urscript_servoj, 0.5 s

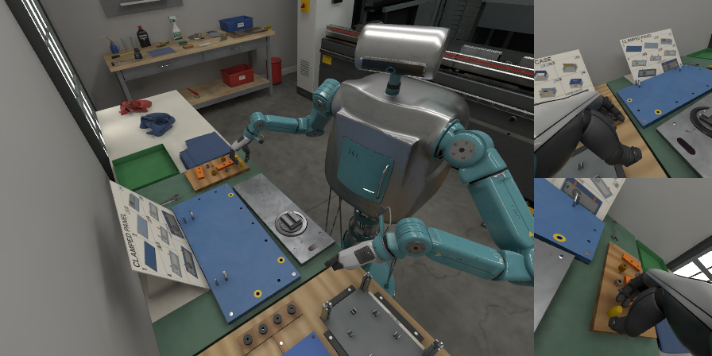R joints -23 28 46 118 36 -73 10, 288 -558 36, 0 0 -100, 86 -51 0, 27, tips 15 26 124, 24 68 125, 7 68 125. L joints 27 55 -31 131 55 -61 53, 408 151 137, -10 -49 -86, -98 19 1, 36, tips 15 -12 124, 15 -82 125, 6 -44 74. Torso joints 364. Base. Camera 803 399 828, -43 -63 -65, -79 61 -7
servoj([-0.4063, 0.4931, 0.7997, 2.0535, 0.6212, -1.2781, 0.1675]) # right
rq_move(182) # right
set_thumb([0.015, 0.026, 0.124]) # right
set_index([0.024, 0.068, 0.125]) # right
set_middle([0.007, 0.068, 0.125]) # right
servoj([0.4690, 0.9580, -0.5475, 2.2792, 0.9665, -1.0685, 0.9184]) # left
rq_move(159) # left
set_thumb([0.015, -0.012, 0.124]) # left
set_index([0.015, -0.082, 0.125]) # left
set_middle([0.006, -0.044, 0.074]) # left
set_torso([0.364])
set_base([0.000, 0.000, 0.0000])

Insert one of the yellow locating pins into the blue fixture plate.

servoj([-0.4069, 0.4796, 0.7868, 2.0370, 0.6095, -1.2510, 0.1581]) # right
rq_move(224) # right
set_thumb([0.015, 0.033, 0.124]) # right
set_index([0.024, 0.060, 0.125]) # right
set_middle([0.007, 0.058, 0.125]) # right
rq_move(158) # left
set_index([0.015, -0.083, 0.125]) # left
set_middle([0.006, -0.044, 0.075]) # left
set_base([0.000, 0.000, 0.0001])
